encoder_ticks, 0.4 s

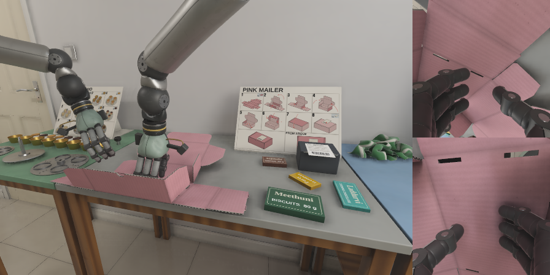R joints 90 18 -119 96 -54 -4 -17, 507 -49 827, 6 11 -99, -100 -4 -6, 45, tips 0 -32 145, 23 30 146, 0 30 146, -23 31 147. L joints 78 45 -95 93 -59 9 -10, 535 152 872, -3 -43 -90, 83 49 -26, 30, tips 0 24 145, 23 -23 146, 0 -24 146, -23 -23 147. Torso joints 772. Base. Camera 55 -365 1121, 90 32 -31, 33 -94 -2
3075,2258,695,3136,1433,1999,1860,45,0,-32,145,23,30,146,0,30,146,-23,31,147,2934,2564,963,3106,1376,2155,1934,30,0,24,145,23,-23,146,0,-24,146,-23,-23,147,772,0,0,2048

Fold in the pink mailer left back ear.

3044,2193,690,3062,1412,2036,1860,45,0,-32,145,23,30,146,0,30,146,-23,30,147,2813,2645,1038,3021,1545,2258,2013,29,0,25,144,23,-23,147,0,-23,146,-23,-23,146,772,0,0,2048
